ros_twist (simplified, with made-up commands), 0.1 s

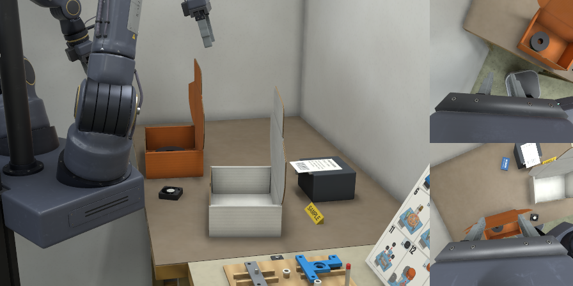R 507 -71 1211, 16 -20 -97, -78 -62 0, 73. L 371 270 1076, 29 -9 -95, -28 -96 0, 35. Base. Camera -647 -1164 1459, 69 64 -32, 68 -73 0

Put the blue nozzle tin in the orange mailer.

right_twist: {linear: {x: 0.150, y: -0.225, z: -0.033}, angular: {x: 0.03, y: 0.05, z: -0.13}}
right_gripper: {position: 0.073}
left_twist: {linear: {x: 0.000, y: 0.000, z: 0.000}, angular: {x: 0.00, y: 0.00, z: 0.00}}
left_gripper: {position: 0.035}
cmd_vel: {linear: {x: 0.000, y: 0.000}, angular: {z: 0.00}}
